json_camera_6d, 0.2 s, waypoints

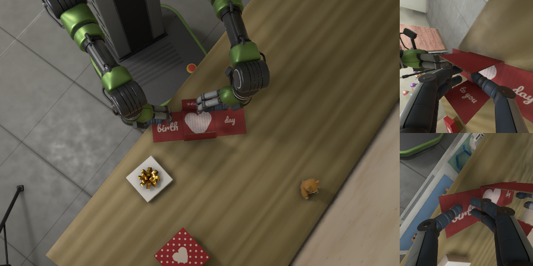R -113 -42 1308, 56 11 82, 81 -27 -52, 13, tips 0 -15 145, 12 15 146, -12 15 147. L 14 -75 1264, -73 26 63, 67 14 73, 14, tips 0 16 146, 12 -15 146, -12 -15 146. Base. Camera 1281, 1 -25 -97
{"right": {"position": [-0.113, -0.042, 1.308], "rotation": [-0.165, -0.955, 0.247, 0.811, -0.274, -0.517], "gripper": 0.013, "thumb": [0.000, -0.015, 0.145], "index": [0.012, 0.015, 0.146], "middle": [-0.012, 0.015, 0.147]}, "left": {"position": [0.014, -0.075, 1.264], "rotation": [-0.101, -0.956, 0.276, 0.674, 0.138, 0.725], "gripper": 0.014, "thumb": [0.000, 0.016, 0.146], "index": [0.012, -0.015, 0.146], "middle": [-0.012, -0.015, 0.146]}, "base": [0.000, 0.000, 0.000]}

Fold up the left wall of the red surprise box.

{"right": {"position": [-0.111, -0.042, 1.308], "rotation": [-0.165, -0.955, 0.246, 0.812, -0.273, -0.516], "gripper": 0.022, "thumb": [0.000, -0.024, 0.147], "index": [0.012, 0.016, 0.147], "middle": [-0.012, 0.016, 0.147]}, "left": {"position": [0.048, -0.061, 1.272], "rotation": [-0.102, -0.909, 0.405, 0.740, 0.203, 0.641], "gripper": 0.014, "thumb": [0.000, 0.016, 0.146], "index": [0.012, -0.015, 0.147], "middle": [-0.012, -0.015, 0.147]}, "base": [0.000, 0.000, 0.000]}
